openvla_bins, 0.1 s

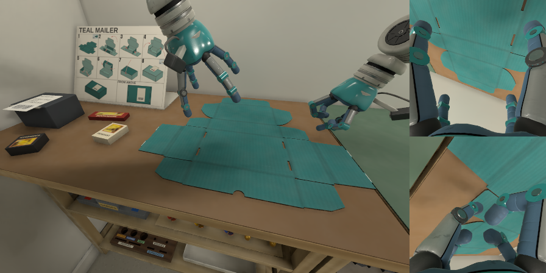R 310 -27 423, -35 72 60, -91 -41 -3, 6, tips 0 0 123, 19 0 91, 0 20 91, -19 0 91. L 16 -101 341, 44 62 65, -71 68 -16, 126, tips 0 73 123, 73 0 123, 0 -73 123, -73 0 123. Base. Head 13 34. Camera 258, 0 -83 -56

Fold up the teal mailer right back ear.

128 128 128 128 128 128 11 128 128 128 128 128 128 128 128 128 128 128 128 128 137 125 122 121 139 255 128 128 128 128 128 128 128 128 128 128 128 128 128 128 128 128 128
